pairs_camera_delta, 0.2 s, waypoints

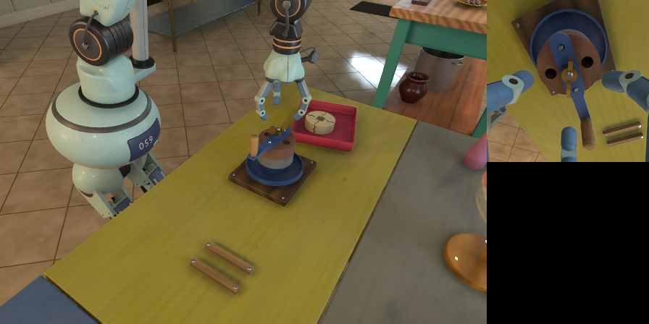R 88 -129 832, -3 77 63, 8 63 -77, 75, tips 0 -45 147, 39 23 147, -39 24 147. Base. Camera 638, 3 -77 -64

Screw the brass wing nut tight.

position x=-23 y=-43 z=-14 rotation rx=+0.2 ry=-6.9 rz=-5.0 grip=+20 thumb thumb_x=+0 thumb_y=-14 thumb_z=+0 index index_x=+12 index_y=+7 index_z=+0 middle middle_x=-12 middle_y=+5 middle_z=+0 | base forward=+0 left=+0 turn_left=+0.0
